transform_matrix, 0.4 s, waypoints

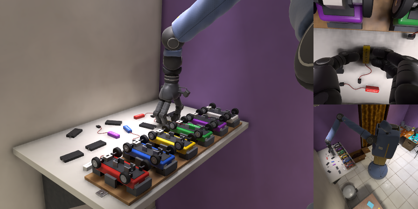R 260 -953 809, 0 0 -100, 65 76 0, 30, tips 0 -27 159, 15 26 160, -15 26 160. Base. Camera 356 109 1231, -4 -95 -31, -100 3 3
matrix: -0.756 0.654 -0.002 0.260 0.654 0.756 -0.005 -0.953 -0.002 -0.005 -1.000 0.809; gripper: 0.030; thumb: 0.000 -0.027 0.159; index: 0.015 0.026 0.160; middle: -0.015 0.026 0.160
base: 0.000 0.000 0.000

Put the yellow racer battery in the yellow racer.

matrix: -0.756 0.655 -0.001 0.259 0.655 0.756 -0.005 -0.953 -0.002 -0.005 -1.000 0.810; gripper: 0.021; thumb: 0.000 -0.021 0.159; index: 0.015 0.021 0.160; middle: -0.015 0.021 0.160
